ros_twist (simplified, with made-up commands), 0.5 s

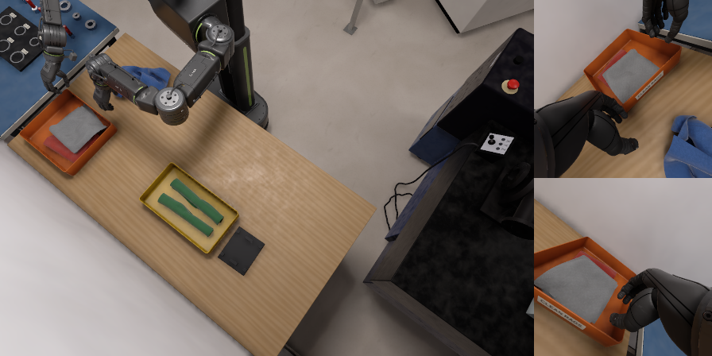R 582 -166 962, 7 10 -99, 99 12 9, 24, tips 12 21 104, 17 58 105, 3 58 105, -11 58 102, -23 60 91. L 475 -7 952, -30 -12 -95, -95 -1 30, 36, tips 13 -15 105, 18 -63 105, 3 -64 105, -11 -64 102, -23 -65 92. Base. Camera 509 888 2095, -20 -20 -96, -71 70 0

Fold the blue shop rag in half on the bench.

right_twist: {linear: {x: 0.000, y: 0.000, z: 0.000}, angular: {x: 0.00, y: 0.00, z: 0.00}}
right_gripper: {position: 0.025}
right_thumb: {thumb_x: 0.000, thumb_y: 0.000, thumb_z: 0.000}
right_index: {index_x: 0.000, index_y: 0.000, index_z: 0.000}
right_middle: {middle_x: 0.000, middle_y: 0.000, middle_z: 0.000}
right_ring: {ring_x: 0.000, ring_y: 0.000, ring_z: 0.000}
right_little: {little_x: 0.000, little_y: 0.000, little_z: 0.000}
left_twist: {linear: {x: -0.061, y: -0.039, z: -0.037}, angular: {x: 0.09, y: 0.45, z: 0.30}}
left_gripper: {position: 0.036}
left_thumb: {thumb_x: 0.000, thumb_y: 0.000, thumb_z: 0.000}
left_index: {index_x: 0.000, index_y: 0.000, index_z: 0.000}
left_middle: {middle_x: 0.000, middle_y: 0.000, middle_z: 0.000}
left_ring: {ring_x: 0.000, ring_y: 0.000, ring_z: 0.000}
left_little: {little_x: 0.000, little_y: 0.000, little_z: 0.000}
cmd_vel: {linear: {x: 0.000, y: 0.000}, angular: {z: 0.000}}
